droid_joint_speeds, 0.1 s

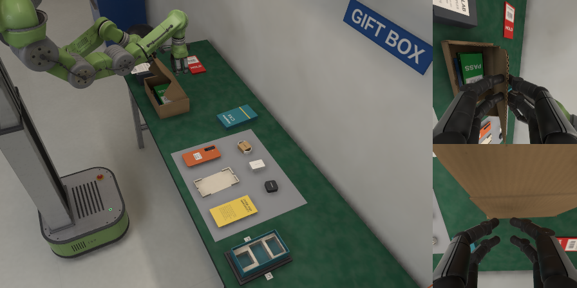R joints -17 40 30 41 123 144 51, 633 -29 215, 0 0 -100, 2 100 0, 17, tips 18 -17 147, 18 16 147, -18 17 146, -18 -17 147. L joints -26 -30 60 98 131 100 -11, 534 68 262, 74 -1 -67, 67 -1 74, 0, tips 18 7 146, 18 -8 145, -18 -8 145, -18 7 145. Torso joints 760. Base. Camera 158 -1273 1133, 34 59 -73, 90 -44 5

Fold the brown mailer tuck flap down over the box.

[0.00, -0.02, 0.03, 0.01, -0.02, 0.02, -0.01, 0.86, 0.000, 0.000, 0.000, 0.000, 0.000, 0.000, 0.000, 0.000, 0.000, 0.000, 0.000, 0.000, -0.07, -0.09, -0.16, 0.19, 0.01, -0.32, 0.21, 1.00, 0.000, -0.034, -0.034, 0.000, 0.038, -0.040, 0.000, 0.040, -0.045, 0.000, -0.040, -0.041, 0.000, 0.000, 0.000, 0.00]
